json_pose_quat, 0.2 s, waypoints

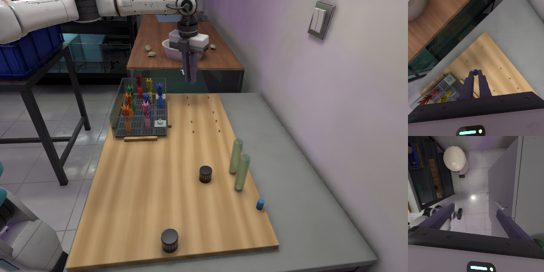R 460 -420 233, 0 0 -100, 0 -100 0, 128. L 448 633 128, 6 14 -99, 93 -36 0, 13. Base. Camera 542 -206 486, -3 81 -59, 100 8 6
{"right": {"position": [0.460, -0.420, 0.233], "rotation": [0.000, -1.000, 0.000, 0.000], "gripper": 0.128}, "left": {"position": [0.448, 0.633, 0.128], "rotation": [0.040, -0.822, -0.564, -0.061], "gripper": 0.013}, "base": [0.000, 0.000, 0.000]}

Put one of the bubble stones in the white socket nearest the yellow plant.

{"left": {"position": [0.404, 0.638, 0.150], "rotation": [0.039, -0.844, -0.532, -0.059], "gripper": 0.000}}
